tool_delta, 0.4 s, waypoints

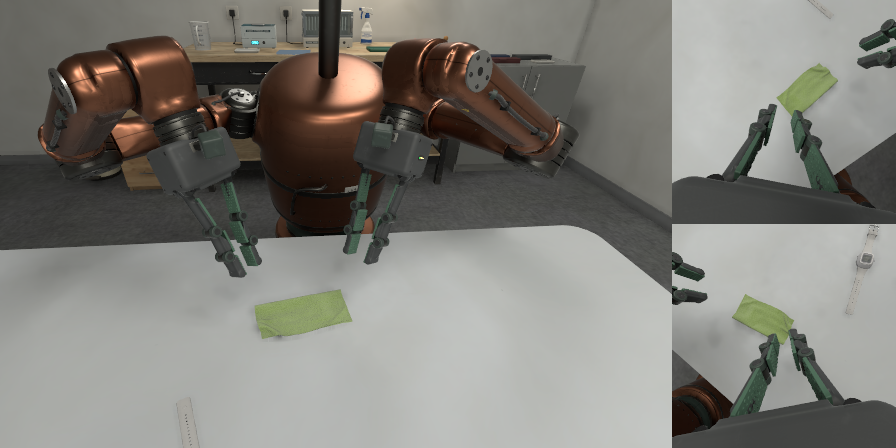R -135 329 413, 33 92 -21, -54 0 -84, 20. L 47 331 451, -25 92 -32, -77 1 63, 28. Camera 1201, 1 54 84, 100 -1 0

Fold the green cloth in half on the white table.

R494501488500500500500 L495500488500499500500
